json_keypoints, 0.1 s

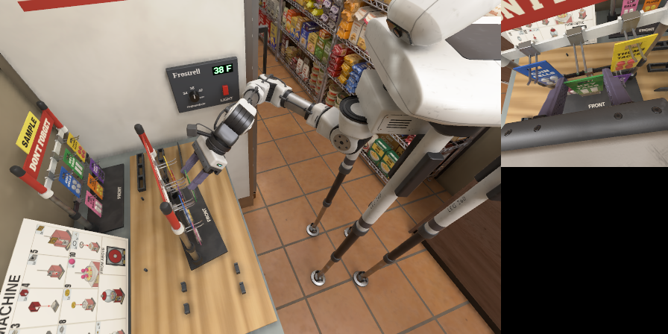R 739 199 1143, 65 40 -65, 52 -85 -1, 55. Base. Camera 529 583 1683, 5 -62 -78, -100 -6 -1
{"arm": {"points": [661.5, 151.1, 1220.9, 719.5, 231.3, 1143.3, 758.6, 167.5, 1142.7]}, "base": [0.0, 0.0, 0.000]}

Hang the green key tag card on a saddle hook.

{"arm": {"points": [662.1, 153.9, 1227.8, 720.0, 231.9, 1148.4, 757.7, 169.2, 1148.0]}, "base": [-0.1, 0.1, 0.000]}
